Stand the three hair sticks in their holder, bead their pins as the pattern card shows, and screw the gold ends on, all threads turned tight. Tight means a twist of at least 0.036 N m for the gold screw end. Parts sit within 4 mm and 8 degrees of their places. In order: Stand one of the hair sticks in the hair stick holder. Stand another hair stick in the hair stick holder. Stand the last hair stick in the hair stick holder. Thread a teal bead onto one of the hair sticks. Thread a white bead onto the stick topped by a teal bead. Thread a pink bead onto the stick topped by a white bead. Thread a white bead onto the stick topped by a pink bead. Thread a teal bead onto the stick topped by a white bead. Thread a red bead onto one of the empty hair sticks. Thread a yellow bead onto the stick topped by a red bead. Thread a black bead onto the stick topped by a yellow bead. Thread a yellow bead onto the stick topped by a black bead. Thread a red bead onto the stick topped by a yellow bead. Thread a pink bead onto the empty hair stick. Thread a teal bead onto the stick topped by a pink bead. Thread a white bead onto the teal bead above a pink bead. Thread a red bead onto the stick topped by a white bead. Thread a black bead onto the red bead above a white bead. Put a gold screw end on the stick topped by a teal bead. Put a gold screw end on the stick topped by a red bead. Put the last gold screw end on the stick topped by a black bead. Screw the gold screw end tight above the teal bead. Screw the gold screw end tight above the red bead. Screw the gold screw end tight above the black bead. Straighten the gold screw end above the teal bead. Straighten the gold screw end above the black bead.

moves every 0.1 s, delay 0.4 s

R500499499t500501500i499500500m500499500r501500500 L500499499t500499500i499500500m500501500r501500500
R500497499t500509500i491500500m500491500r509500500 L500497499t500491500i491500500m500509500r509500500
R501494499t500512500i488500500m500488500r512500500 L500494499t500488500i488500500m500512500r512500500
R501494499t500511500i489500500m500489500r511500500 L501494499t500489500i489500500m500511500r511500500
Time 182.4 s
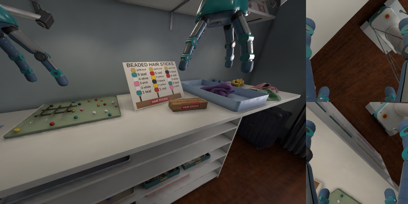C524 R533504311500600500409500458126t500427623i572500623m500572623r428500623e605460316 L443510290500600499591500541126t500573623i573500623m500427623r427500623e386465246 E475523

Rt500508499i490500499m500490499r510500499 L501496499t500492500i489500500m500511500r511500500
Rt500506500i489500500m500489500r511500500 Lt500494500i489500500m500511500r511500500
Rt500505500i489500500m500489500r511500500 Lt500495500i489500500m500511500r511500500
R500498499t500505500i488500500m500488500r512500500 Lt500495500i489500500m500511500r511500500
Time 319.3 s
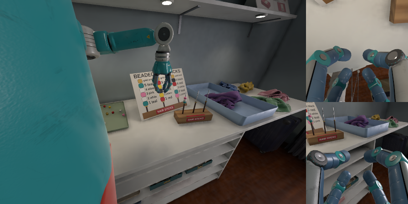C528 R556564253543500590564571469029t500478623i522500623m500521623r478500623e551547137 L509544361501600500564499577026t500520623i520500623m500480623r480500623e437496354 E558528

L460500522500499500500
L464500534
L466499540500499501500
L466499540
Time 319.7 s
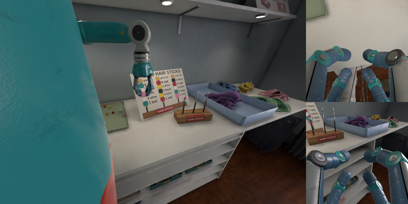C528 R556564253543500590564571469029t500478623i522500623m500521623r478500623e551547137 L489544354501600500563499578026t500520623i520500623m500480623r480500623e417485349 E558528

L465499540
L465499540500499500500
L467499540
L467499540
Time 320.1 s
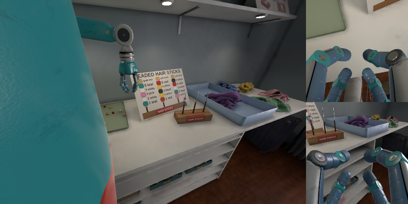C528 R556564253543500590564571469029t500478623i522500623m500521623r478500623e551547137 L473544367501600500561499579026t500520623i520500623m500480623r480500623e405479343 E558528

L467499540
L467501539501499500500
L474516531
L483533520500499501500
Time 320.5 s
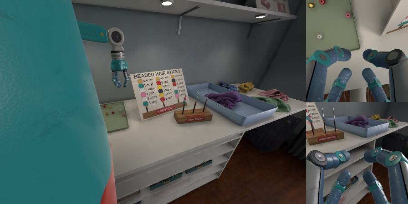C528 R556564253543500590564571469029t500478623i522500623m500521623r478500623e551547137 L458544384501600500560500580026t500520623i520500623m500480623r480500623e402480340 E558528

L492545510500499501500
L498549504501499500500e509533500
L499552500501499500500
L499551499
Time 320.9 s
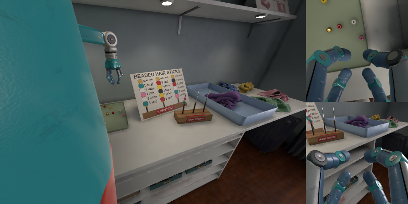C528 R556564253543500590564571469029t500478623i522500623m500521623r478500623e551547137 L445547400501600500560499580026t500520623i520500623m500480623r480500623e404482341 E558528

L500546500
L501540500500499500500
L500525500
hold
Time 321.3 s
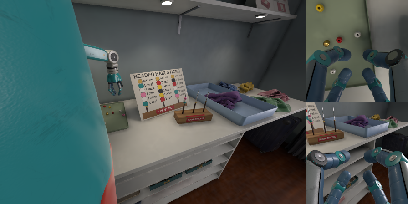C528 R556564253543500590564571469029t500478623i522500623m500521623r478500623e551547137 L443568403501600500559500581026t500520623i520500623m500480623r480500623e409494342 E558528

L500499499
hold
L500500500
L500511501
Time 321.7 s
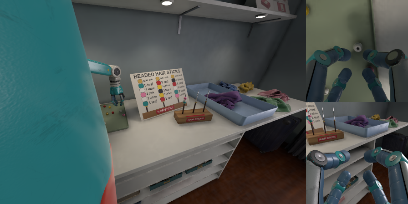C528 R556564253543500590564571469029t500478623i522500623m500521623r478500623e551547137 L443585402500600500558500581026t500520623i520500623m500480623r480500623e414505342 E558528

L501524501
L501527501
L501523500
L500513500
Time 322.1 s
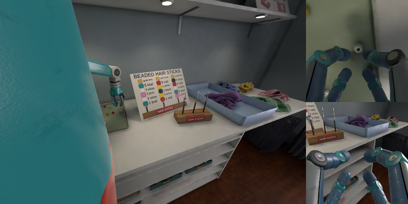C528 R556564253543500590564571469029t500478623i522500623m500521623r478500623e551547137 L443585402500600500558500581026t500520623i520500623m500480623r480500623e414505342 E558528

hold
hold
hold
Lt500495500i494500500m500506500r505500500
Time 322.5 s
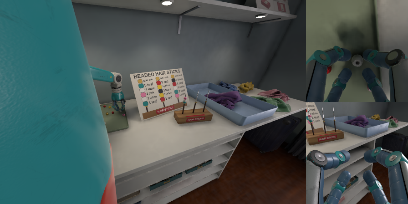C528 R556564253543500590564571469029t500478623i522500623m500521623r478500623e551547137 L444596403501600500558500581026t500520623i520500623m500480623r480500623e420511342 E558528

hold
Lt500495500i494500500m500506500r506500500
Lt500495500i494500500m500506500r506500500
Lt500495500i494500500m500506500r506500500
Lt500495500i494500500m500506500r506500500
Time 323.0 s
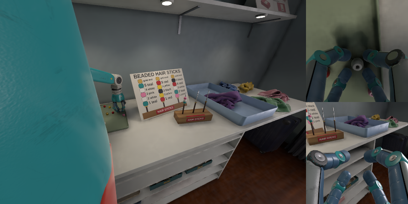C528 R556564253543500590564571469029t500478623i522500623m500521623r478500623e551547137 L444597403500600500558500581025t500519623i519500624m500481623r481500623e421512342 E558528

L500500499t500497498i494500497m500506497r506500497
Lt500496497i491500495m500509495r509500495
L500493499
L500476500i492500496m500507496r507500496
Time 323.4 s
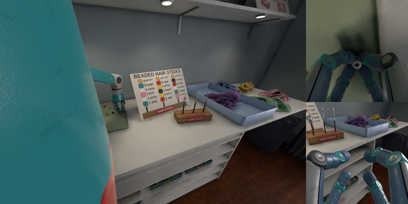C528 R556564253543500590564571469029t500478623i522500623m500521623r478500623e551547137 L444597403500600500558500581013t500513624i513500624m500487624r487500624e421512342 E558528

L500460500t500496499m500506497r506500497e481480500
L499451500t500498499i496500498m500504498
L501447495t500501501i500500501m500500501r499500501
L505448487500500500500t500498501i498500501m500502501r502500501
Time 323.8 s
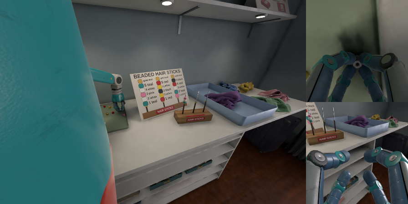C528 R556564253543500590564571469029t500478623i522500623m500521623r478500623e551547137 L444596403500600500558500581007t500511623i510500623m500491623r490500623e420511342 E558528

L508455476500501500500i497500501m500503501r502500501
L512464465t500496500i495500500m500505500r504500500e477472490
L514471457499501500500t500495500r505500500e478478487
L513476460t500494500i495500499m500505499
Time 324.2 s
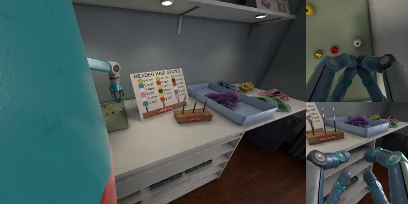C528 R556564253543500590564571469029t500478623i522500623m500521623r478500623e551547137 L444577402500600500558499582004t500509622i508500622m500492622r492500622e411500342 E558528

L508487478t500496498i492500496m500507496r506500497
Lt500494496i490500495m500510495r509500495
Lt500494496i490500495m500510495r509500495
L500499500r509500496
